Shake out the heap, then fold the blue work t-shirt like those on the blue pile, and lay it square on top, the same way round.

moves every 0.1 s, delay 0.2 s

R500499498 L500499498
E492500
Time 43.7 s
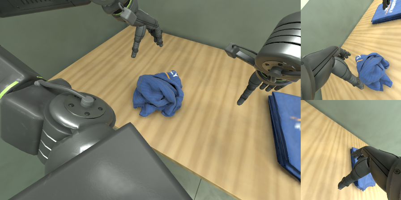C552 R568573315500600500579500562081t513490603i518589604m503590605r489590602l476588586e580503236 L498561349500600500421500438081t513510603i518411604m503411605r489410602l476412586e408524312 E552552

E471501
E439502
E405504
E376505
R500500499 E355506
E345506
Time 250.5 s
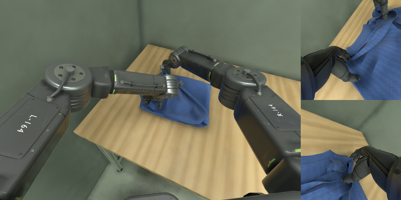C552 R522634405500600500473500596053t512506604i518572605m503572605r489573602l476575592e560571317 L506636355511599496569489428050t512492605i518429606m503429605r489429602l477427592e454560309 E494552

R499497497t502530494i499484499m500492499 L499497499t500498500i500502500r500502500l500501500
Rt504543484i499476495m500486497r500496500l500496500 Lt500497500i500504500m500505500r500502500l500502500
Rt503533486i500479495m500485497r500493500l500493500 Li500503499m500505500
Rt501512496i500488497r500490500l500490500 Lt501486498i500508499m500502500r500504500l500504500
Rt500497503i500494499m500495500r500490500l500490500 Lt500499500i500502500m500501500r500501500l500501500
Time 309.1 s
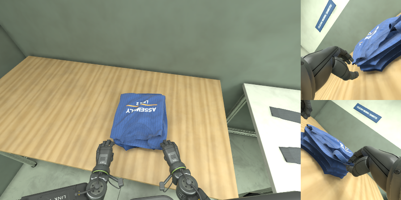C551 R516666312483581556476441577003t514535602i517550604m504550604r489548602l477550592e569620212 L456666311498583556502556417033t513484604i518438605m503438605r489438602l477436592e395607244 E494552

Rt500497501i500501501m500500501
hold
R500501500t500498501 L501501500
Rr500499500l500499500
hold
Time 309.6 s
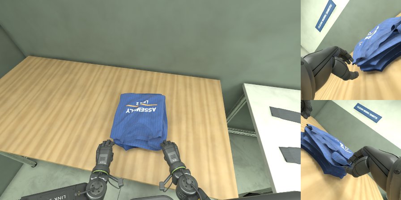C551 R516666312484581556476441577008t513529604i517551605m503549605r489545602l477547592e569620212 L456666311498583556502556417033t513484604i518438605m503438605r489438602l477436592e395607244 E494552

Rm500499500
hold
Ri500499500
Rr500499500
R501500500r500501500
R501501500t500499500i500502500m500503500r500504500l500504500
R502502499t500496500i500505500m500507500r500510500l500509500
R501503499t500493500i500507500m500509500r500508500l500511500
R501503498t500496500i500504500m500505500r500508500l500506500
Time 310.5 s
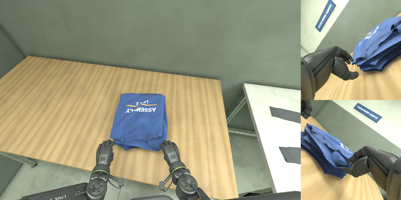C551 R516666312483581556476441577012t513527604i517552605m503551605r489548602l477550592e569620212 L456666311498583556502556417033t513484604i518438605m503438605r489438602l477436592e395607244 E494552

R500502497t500493500i500506500m500507500r500509500l500508500
R501501496t500496500i500504500m500504500r500506500
R501500495t500494500i500506500m500506500r500507500l500507500
R501500494r500504500
R500499492i500502500
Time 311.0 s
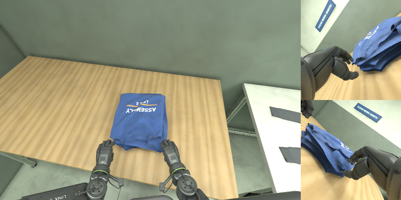C551 R516667311483581556476441577029t513519604i517560605m503560605r489560602l477562592e569620211 L456666311498583556502556417033t513484604i518438605m503438605r489438602l477436592e395607244 E494552

R500499491
R500498492
R501498494
hold
hold
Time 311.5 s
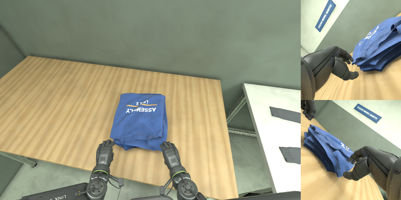C551 R516667308484581557476441577034t513516604i517563605m503563605r489563602l477564592e569619209 L456666311498583556502556417033t513484604i518438605m503438605r489438602l477436592e395607244 E494552

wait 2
R500498502501501501500m500499500
R500497505502501501500t500501500m499500500r500499500
R500496510503502501500i500499500m500499500
R499495514504503501500t500502500i500498500m500498500r500498500l500499500
R499495518505504502500t500505500i500497500
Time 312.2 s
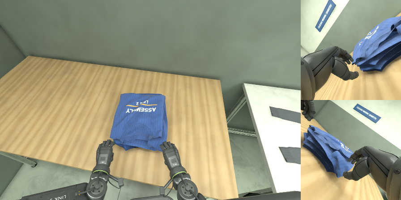C551 R516666309483580557477440577034t513516604i517563605m503562605r489563602l477564592e570618209 L456666311498583556502556417033t513484604i518438605m503438605r489438602l477436592e395607244 E494552

R499496521506504502500t500502500i500498500m500498500r500498500
R499498522506504502500t500504500i500498500l500498500
R499500522506504502500t501509498i500495499m500497499
R498501520506504502500t500501500i500499500m500499500r500499500
R498501519505504501500t500498500i500501500r500499500l500499500
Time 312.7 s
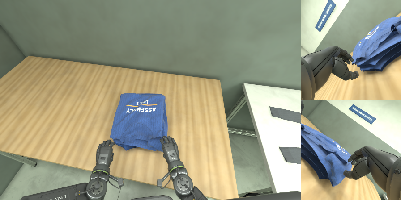C551 R515665317485575564483434573026t513521604i517559605m503560605r489560602l476562592e569622217 L456666311498583556502556417033t513484604i518438605m503438605r489438602l477436592e395607244 E494552

R498502515504503501500t499495501i500502501
R499502512503502500500
hold
hold
hold
